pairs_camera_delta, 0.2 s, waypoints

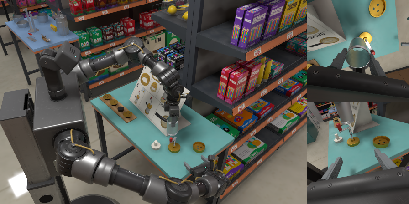R 204 295 1320, -37 -26 89, 92 -25 31, 88. L 100 97 1390, 1 79 61, 9 61 -79, 58. Base. Camera 1929, 0 -79 -62

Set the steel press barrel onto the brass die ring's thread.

R: position x=+5 y=+4 z=+2 rotation rx=+0.0 ry=-0.2 rz=+0.3 | L: position x=+5 y=+2 z=+2 rotation rx=+0.0 ry=-0.3 rz=+0.4 grip=-11 | base forward=+39 left=-1 turn_left=-3.5
